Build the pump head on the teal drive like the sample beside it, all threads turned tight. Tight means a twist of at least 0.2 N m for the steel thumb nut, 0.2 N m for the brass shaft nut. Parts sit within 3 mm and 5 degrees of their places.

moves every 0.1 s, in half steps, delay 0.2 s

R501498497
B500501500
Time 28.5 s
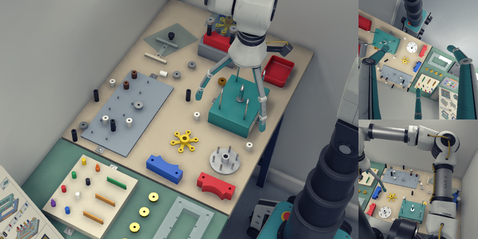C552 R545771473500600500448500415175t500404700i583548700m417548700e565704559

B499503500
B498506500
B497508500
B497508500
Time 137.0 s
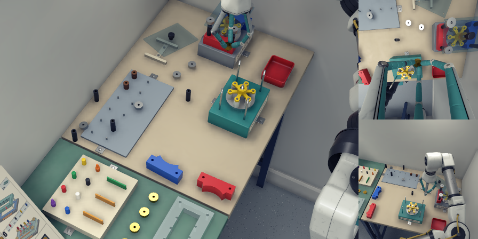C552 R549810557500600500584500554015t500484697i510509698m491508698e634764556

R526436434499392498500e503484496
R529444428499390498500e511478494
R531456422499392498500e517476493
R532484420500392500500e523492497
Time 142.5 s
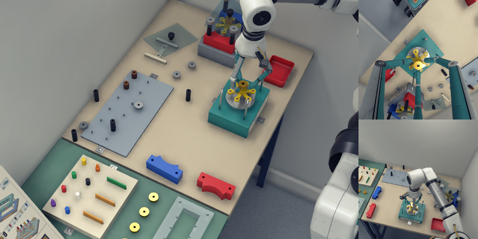C552 R559827533499600500402499518038t500474699i522513699m478512700e643770556

R500498496500522500500t500504500m505498500
R500498496500536500500t500504500i497498500m503498500
R501498497500570500500t500504500i497498500m503498500
R501498497500606500500t500504500i497498500
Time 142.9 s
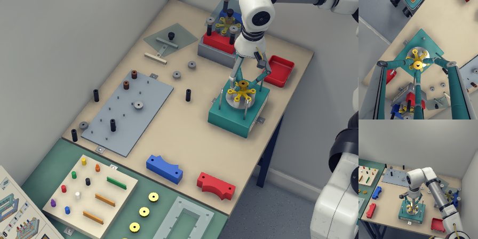C552 R559827533500600500403500526029t500478699i518511699m482510699e643770556

R501498497500634500500t500504499i495497498m506496498
R501498497500648500500t500510496i487492495m514491495
R500496496500652500500t500515494i481489492m521487491
R500496496500654500500t500511496i485492495m516490494
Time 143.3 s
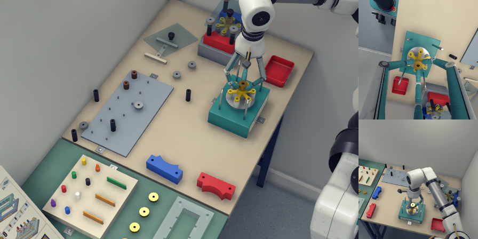C552 R559827533500600500426500567023t500482699i515509699m484510699e643770556

R500496496500654500500
R500496496500654500500t500512496i483491493m517490493
R498496496500654500500t500510497i485493494m515491494
R499496498500654500500
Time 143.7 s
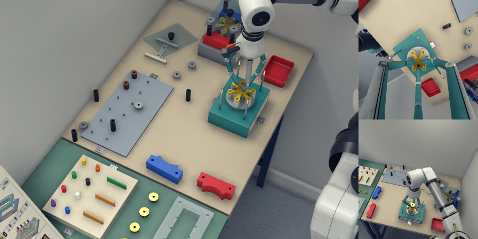C552 R559828533500600500513500599020t500483698i515508698m486508699e642771556

R501496497500654500500
R501496497500654500500i485492495
R501496497502654499500
R501496497502652499500
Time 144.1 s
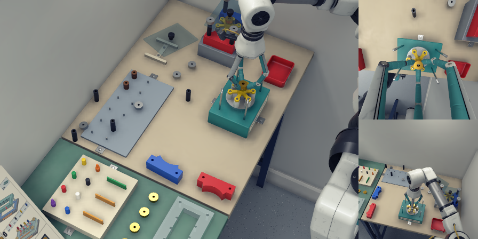C552 R559828533500600500577500564020t500483698i515508698m486509699e642772556

R501496497502652499500
R501496497501654502500
R501496497501654502500
R501496497500654500500
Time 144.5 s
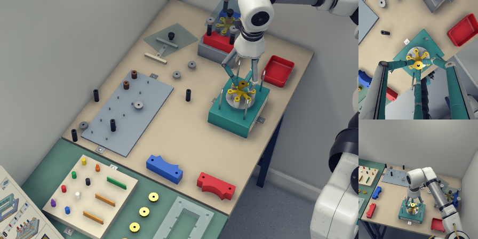C552 R559828533500600500596500473020t500483698i515508698m486508699e642772556

R501496497500654500500
R501496497500654500500
R500496496500654500500
R500496496500654500500
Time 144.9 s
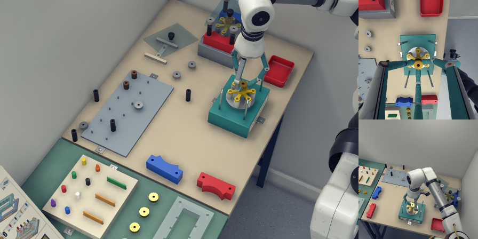C552 R559828533500600500552500414020t500483698i515508698m486508699e642773556

R500496496500654500500i484493494
R500496496500654500500
R502496495500654500500
R502496495500646500500
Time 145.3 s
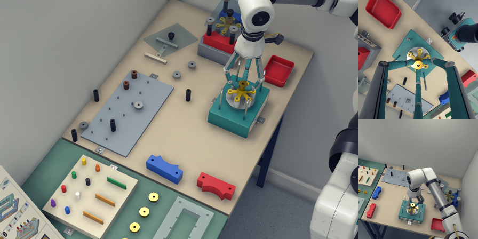C552 R559828533500600500459500409020t500483698i515508698m486508699e642773556

R500496496500606500500t500511497i483493494m516491494
Rt500513496i481492493m519490493
R500496496500524500500t500515495i479490492m521488491
Rt500516494i478490491m522488490
